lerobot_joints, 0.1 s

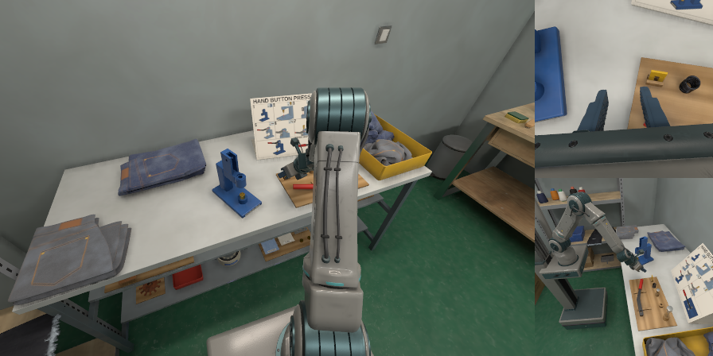R joints 21 40 -5 106 -96 -30 -117, 650 -163 109, 60 22 -77, 32 -95 -2, 40. Torso joints 529. Base. Head -18 43. Camera 2 125 746, 69 -22 -69, -31 -95 0
{"j1.pos": 21.5, "j2.pos": 40.0, "j3.pos": -4.6, "j4.pos": 105.5, "j5.pos": -95.8, "j6.pos": -29.8, "j7.pos": -117.5, "grip.pos": 36, "t1.pos": 529.3, "forward.pos": 0.0, "left.pos": 0.0, "turn_left.pos": 0.0, "pan.pos": -17.9, "tilt.pos": 43.3}

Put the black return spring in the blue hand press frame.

{"j1.pos": 20.3, "j2.pos": 42.7, "j3.pos": -9.3, "j4.pos": 98.7, "j5.pos": -101.9, "j6.pos": -29.1, "j7.pos": -105.0, "grip.pos": 36, "t1.pos": 529.2, "forward.pos": 0.0, "left.pos": 0.0, "turn_left.pos": 0.0, "pan.pos": -17.9, "tilt.pos": 43.3}
